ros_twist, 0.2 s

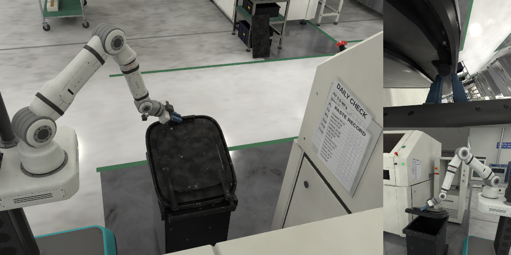R 636 301 798, 76 20 -62, 0 95 31, 16. Camera 306 -1070 1824, 22 76 -61, 97 -26 3

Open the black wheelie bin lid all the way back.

twist: {linear: {x: 0.000, y: -0.124, z: 0.205}, angular: {x: 0.54, y: 0.02, z: 0.00}}
gripper: {position: 0.000}
